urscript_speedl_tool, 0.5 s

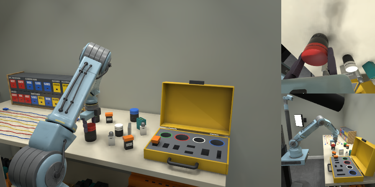R -253 475 1094, 0 100 0, 39 0 92, 58. Base. Camera 544, -1 27 96, 100 2 0

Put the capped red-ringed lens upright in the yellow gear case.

speedl(in_tool([-0.054, 0.013, -0.143, 0.00, 0.00, 0.00]), a=5)
rq_move(83)
set_base([0.000, 0.000, 0.000])
